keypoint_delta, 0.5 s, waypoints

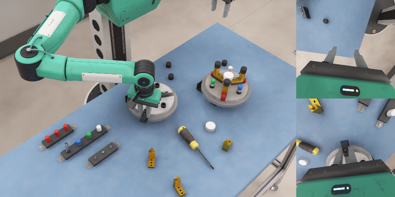R -18 1026 839, 0 100 0, -96 -1 30, 18. L 311 918 1331, 0 100 0, -66 0 75, 56. Base. Camera 1116, 0 75 66, 100 0 0

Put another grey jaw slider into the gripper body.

R503501512485500508519500497 L500500500 B500500500
